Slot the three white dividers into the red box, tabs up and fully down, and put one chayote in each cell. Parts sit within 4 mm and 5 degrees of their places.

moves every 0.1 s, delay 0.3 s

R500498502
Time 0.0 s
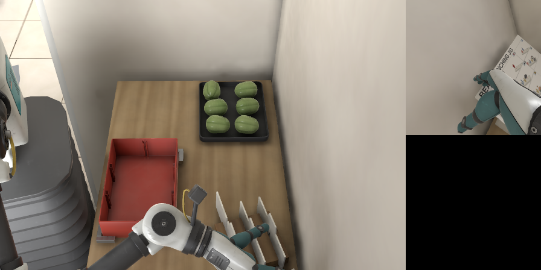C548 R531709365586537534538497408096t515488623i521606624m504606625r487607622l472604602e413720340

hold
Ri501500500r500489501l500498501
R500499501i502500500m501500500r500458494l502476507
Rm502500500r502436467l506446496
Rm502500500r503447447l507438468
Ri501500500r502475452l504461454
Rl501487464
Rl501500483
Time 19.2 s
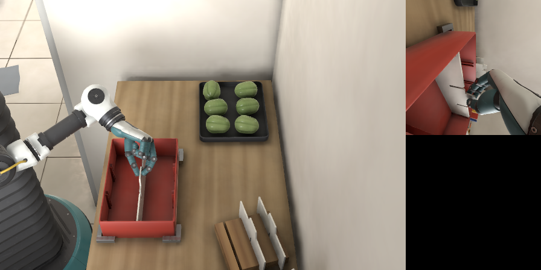C548 R455762454507561421600496506007t515536625i524558626m506558625r490543556l478542551e362746448

R499497500r500499504l500499503
R499487500
R501475500r500500502l501500502
R507466495500501500500r500500502l501500502
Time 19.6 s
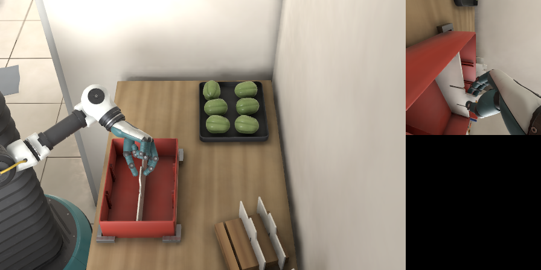C548 R455762454507561421600496506015t515532625i523562626m506561625r490540562l478540555e362746448

R513466487500503500500m500501500r500500502
R523477477500504501500r500500502l500500502
R531490470500505502500t500499500i500501500r500500502l500500502
R533497468500505501500m500501500
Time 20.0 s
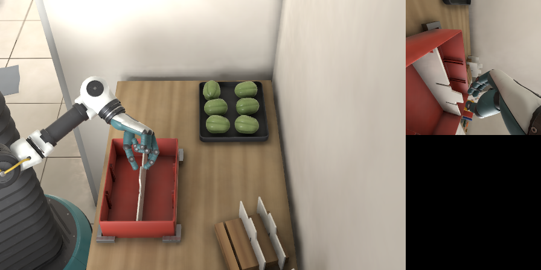C548 R457750451506561421600495504015t515532625i523562626m506561625r490540564l479539558e369744445

R530498471500505501500
R524498476500504501500t500499500
R520497481500503500500
R514498486500502500500
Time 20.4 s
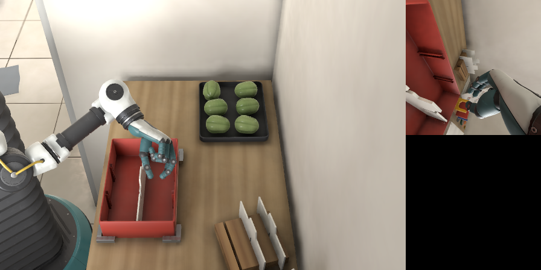C548 R470748438499561421600498497017t515531625i523563626m506563625r490540566l478539559e381736436

R510499490500502500500
R505498494
hold
hold
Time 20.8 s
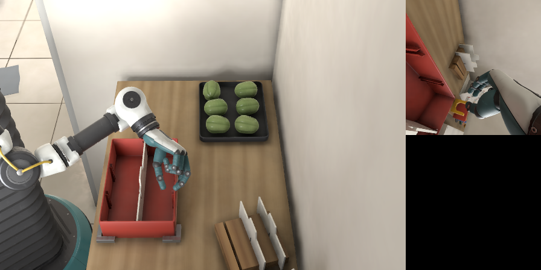C548 R477748432495562421600499493018t515530625i523563626m506563625r490540566l478539559e386732434

hold
B499499501
B497497503
B494494507
B491490511
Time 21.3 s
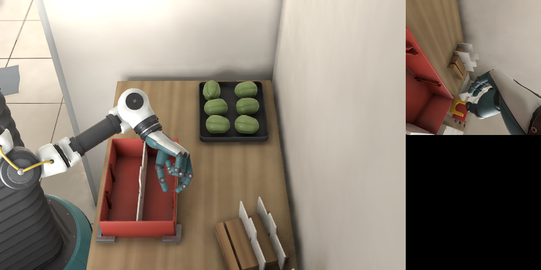C548 R477748431495562421600499492018t515530625i523563626m506563625r490540566l478539559e386731434

B488486515
B485483518
B483480521
B480477524
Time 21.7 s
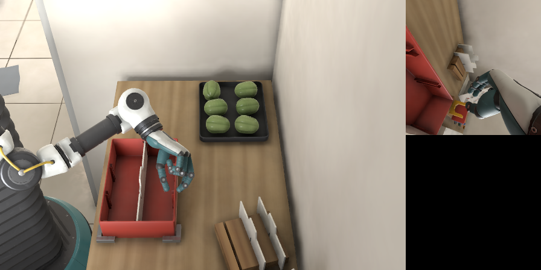C548 R479748431497561421600499496018t515530625i523563626m506563625r490540566l478539559e388731431

R499498501 B478474527
B476472529
B475471531
B473469533
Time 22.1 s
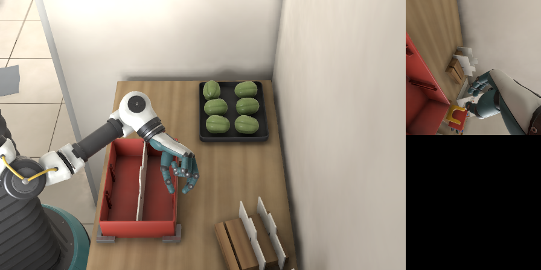C548 R482748430502561421600499502018t515530625i523563626m506563625r490540566l478539559e392731423

B472467535
B471466535
B471466536
B471466537
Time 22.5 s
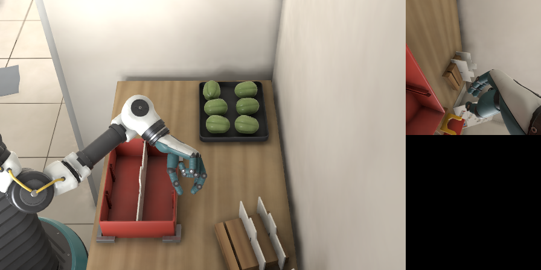C548 R488748429511562422599498513018t515530625i523563626m506563625r490540566l478539559e399731414

B471466536
B471466535
B472467535
B473469533
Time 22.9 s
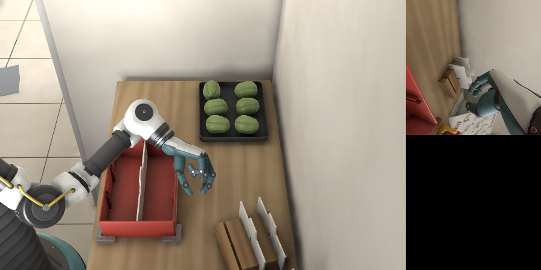C548 R493748429518562423598498522018t515530625i523563626m506563625r490540566l478539559e407731404

B474470531
B476472529
B478474527
B480477524
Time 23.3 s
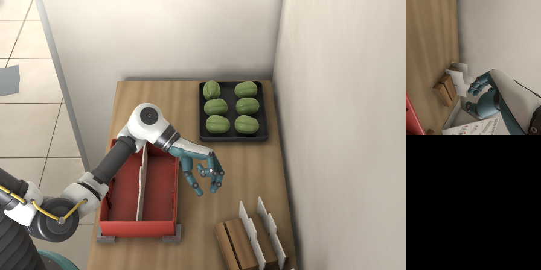C548 R500748429527562426594498533018t515530625i523563626m506563625r490540566l478539559e415731396

B483480522
B485483519
B488486515
B491490511
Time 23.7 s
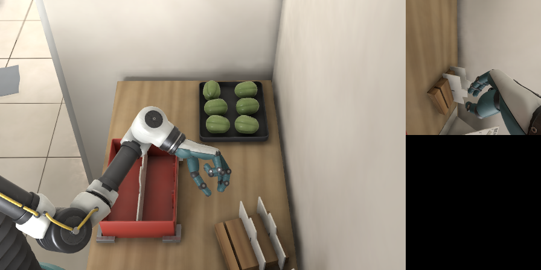C548 R504748430532562428592498539018t515530625i523563626m506563625r490540566l478539559e422731391

B494493507
B497497504
hold
hold
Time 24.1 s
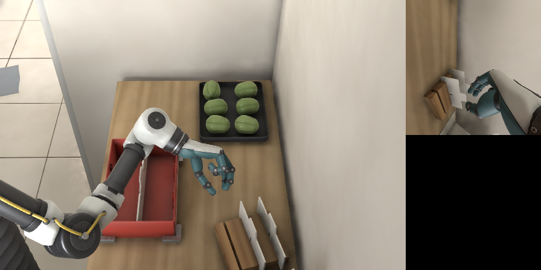C548 R506748431535562429590498543018t515530625i523563626m506563625r490540566l478539559e426731388

hold
hold
hold
hold
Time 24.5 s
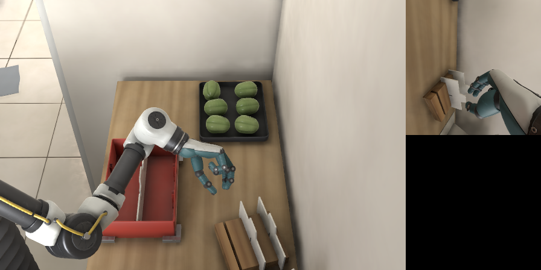C548 R506748431535562429590498544018t515530625i523563626m506563625r490540566l478539559e426731388

hold
hold
R514498496500502500500
R530498492500504501500
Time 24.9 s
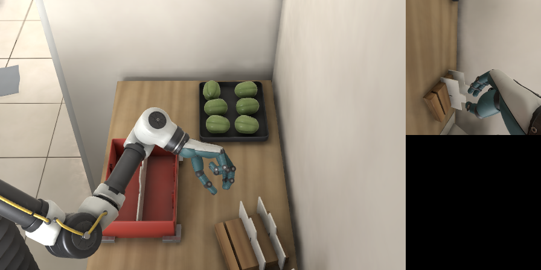C548 R506748431535562430590499544018t515530625i523563626m506563625r490540566l478539559e426731388

R544498489499505502500
R548498488499506502500
R545498488499506501500
R538497490500504500500
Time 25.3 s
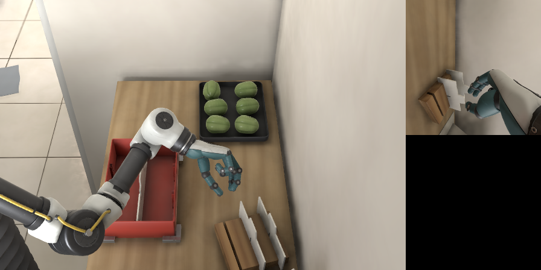C548 R514748429532562428592500540018t515530625i523563626m506563625r490540566l478539559e431727392

R528497492500503500500
R518497494500502500500
R508498497
R502498499
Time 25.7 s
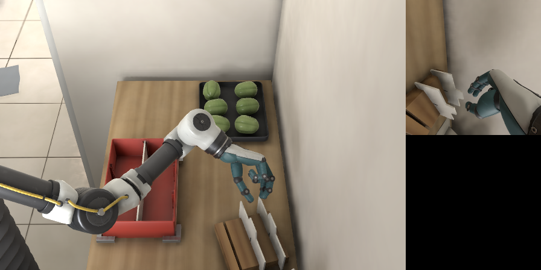C548 R533748424524562425595502532018t515530625i523563626m506563625r490540566l478539559e436721402

hold
hold
hold
hold
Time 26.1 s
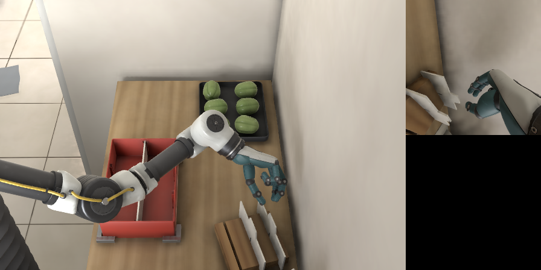C548 R535748423524562425595502532018t515530625i523563626m506563625r490540566l478539559e437720404

hold
hold
R498497499
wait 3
R500509494
R502519490
R502523488
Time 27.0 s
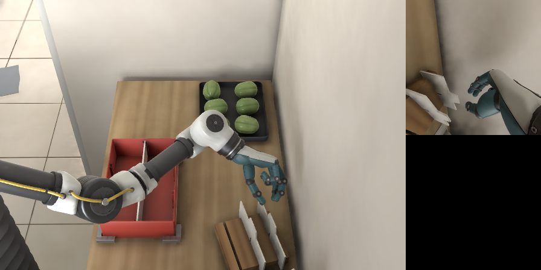C548 R535748423524562425595502532018t515530625i523563626m506563625r490540566l478539559e437720403

R501520490
R501516492
R500513493
R499507496
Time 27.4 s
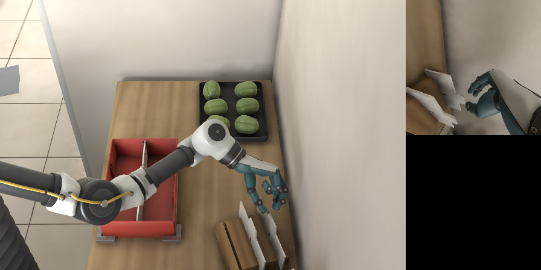C548 R536756419524562425595502532018t515530625i523563626m506563625r490540566l478539559e436721402

hold
hold
Rt500506500i500494500m500495500
hold
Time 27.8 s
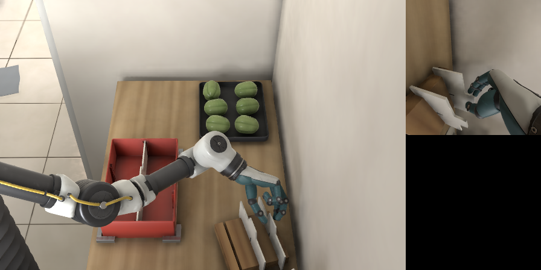C548 R537761417524562425595502532018t515530625i523563626m506563625r490540566l478539559e436722402

Rt500506500i500494500m500495500
Rt500506500i500494500m500495500
Rt500505500i500494500m500495500
Rt500506500i500494500m500495500
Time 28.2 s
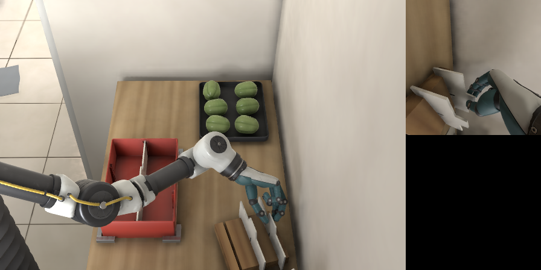C548 R537761417524562425595502532007t515536625i523557626m506558625r490540566l478539559e436722402

Rt500504499i500497499m500499500
R499498499t501508497i499496498m500498499r500500499l501500499
Rt501513495i498494497m499497497r500500497l501500497
Rt501514495i498492497m499495497
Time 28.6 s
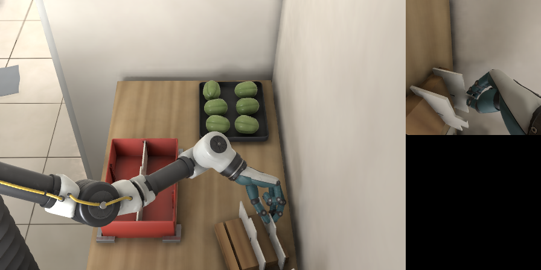C548 R537761417524562425595502532001t515538626i524554627m507554626r490540566l478539559e436721402

Rr500500497
Rt501512496r500500497l501500498
Rl501500498
hold
Rr500500497l500500498
